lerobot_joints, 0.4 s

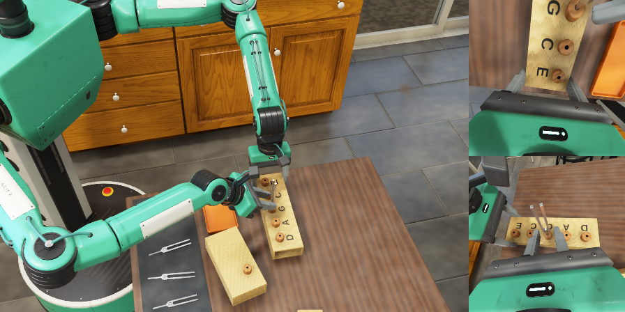R joints 79 22 -93 88 -122 36 -151, 711 68 97, 49 59 -65, 77 -64 0, 30. L joints 92 35 -111 88 93 -60 0, 666 175 33, 11 -14 -98, -78 -62 0, 80. Torso joints 600. Camera 992 -628 1132, -31 58 -75, 88 47 -1
{"right_j1.pos": 79.2, "right_j2.pos": 22.2, "right_j3.pos": -93.2, "right_j4.pos": 87.9, "right_j5.pos": -121.9, "right_j6.pos": 35.8, "right_j7.pos": -151.1, "right_grip.pos": 27, "left_j1.pos": 92.5, "left_j2.pos": 35.1, "left_j3.pos": -111.4, "left_j4.pos": 87.8, "left_j5.pos": 92.9, "left_j6.pos": -59.9, "left_j7.pos": 0.1, "left_grip.pos": 72, "t1.pos": 600.1}

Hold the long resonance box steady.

{"right_j1.pos": 80.0, "right_j2.pos": 23.9, "right_j3.pos": -92.8, "right_j4.pos": 90.5, "right_j5.pos": -121.9, "right_j6.pos": 36.8, "right_j7.pos": -150.3, "right_grip.pos": 41, "left_j1.pos": 92.5, "left_j2.pos": 35.1, "left_j3.pos": -111.3, "left_j4.pos": 87.8, "left_j5.pos": 93.0, "left_j6.pos": -60.0, "left_j7.pos": 0.1, "left_grip.pos": 100, "t1.pos": 600.1}
